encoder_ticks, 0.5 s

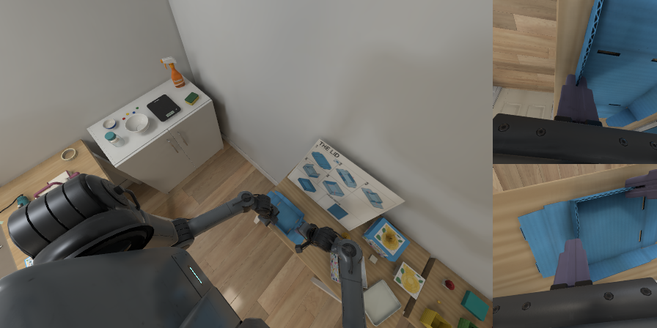R joints 19 24 -40 79 -67 -43 100, 403 -120 62, 0 27 -96, 0 96 27, 0. L joints -6 -5 -12 80 -39 -62 -43, 349 -8 31, 5 -43 -90, 100 -1 6, 2. Torso joints 727. Base. Camera 202 42 936, 29 28 -92, 71 -71 0
2263,2321,1598,2944,1289,1564,3191,0,1978,1986,1908,2960,1603,1347,1557,2,727,0,0,2048

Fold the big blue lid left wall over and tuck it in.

2238,2393,1682,2859,1299,1801,3036,0,1915,2061,1804,3043,1753,1463,1490,0,726,0,0,2048
